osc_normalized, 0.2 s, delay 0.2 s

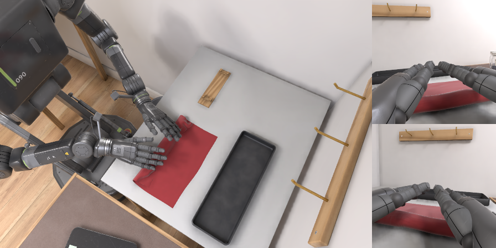R 425 34 10, 45 62 -64, 86 -12 49, 30, tips 55 104 74, 27 144 97, 4 153 102, -18 145 98, -40 123 85. L 426 56 13, 39 -66 -64, -87 -3 -50, 30, tips 55 -104 74, 27 -144 97, 4 -153 102, -18 -145 98, -40 -123 85. Base. Camera 741 -219 908, -24 38 -89, 88 48 -3

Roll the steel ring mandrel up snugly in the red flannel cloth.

[-0.002, 0.000, -0.034, 0.000, 0.000, 0.000, 0.39, 0.000, 0.000, 0.000, 0.000, 0.000, 0.000, 0.000, 0.000, 0.000, 0.000, 0.000, 0.000, 0.000, 0.000, 0.000, -0.003, -0.004, -0.028, -0.003, 0.004, 0.000, 0.39, 0.000, 0.000, 0.000, 0.000, 0.000, 0.000, 0.000, 0.000, 0.000, 0.000, 0.000, 0.000, 0.000, 0.000, 0.000, 0.000, 0.000, 0.000]
